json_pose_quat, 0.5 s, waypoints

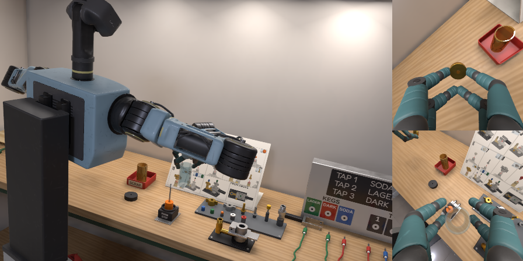R 422 -141 1116, 36 53 -77, 82 -57 0, 38, tips 19 -27 131, 19 27 131, -19 30 132, -19 -29 132. L 462 328 1026, 56 12 -82, -29 -90 -33, 23, tips 19 20 131, 19 -19 130, -19 -6 126, -19 5 126. Base. Camera -719 -968 1730, 78 54 -33, 60 -79 11
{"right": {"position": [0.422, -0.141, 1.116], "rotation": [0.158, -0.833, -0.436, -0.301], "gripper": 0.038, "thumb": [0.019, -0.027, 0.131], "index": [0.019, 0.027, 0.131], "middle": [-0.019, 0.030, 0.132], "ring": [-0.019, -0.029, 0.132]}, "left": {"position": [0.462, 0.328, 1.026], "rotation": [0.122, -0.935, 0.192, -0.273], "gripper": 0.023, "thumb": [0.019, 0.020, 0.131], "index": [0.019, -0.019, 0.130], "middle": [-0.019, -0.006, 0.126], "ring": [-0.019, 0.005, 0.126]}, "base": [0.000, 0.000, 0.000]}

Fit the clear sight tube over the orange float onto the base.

{"right": {"position": [0.417, -0.083, 1.117], "rotation": [0.161, -0.826, -0.448, -0.301], "index": [0.019, 0.027, 0.130], "middle": [-0.019, 0.018, 0.129], "ring": [-0.019, -0.018, 0.128]}, "left": {"position": [0.462, 0.329, 1.026], "rotation": [0.121, -0.935, 0.192, -0.273], "gripper": 0.007, "thumb": [0.019, 0.002, 0.124], "index": [0.020, 0.009, 0.116], "middle": [-0.019, 0.007, 0.119], "ring": [-0.019, -0.008, 0.118]}}
